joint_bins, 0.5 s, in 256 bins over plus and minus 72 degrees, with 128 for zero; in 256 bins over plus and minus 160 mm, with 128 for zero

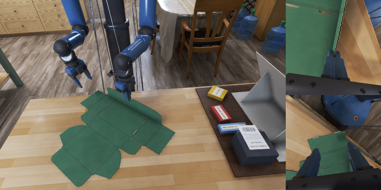R joints 1 -16 121 12 -108 -47, 317 -175 116, -6 20 -98, -76 63 17, 64. L joints -24 2 94 0 -96 73, 422 65 67, 1 0 -100, -76 65 -1, 3. Torso joints 786. Base. Camera 1108 142 705, -74 1 -67, 5 100 -4

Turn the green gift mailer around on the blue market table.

133 125 126 140 128 144 182 135 139 114 128 130 53 0 128 128 128 128
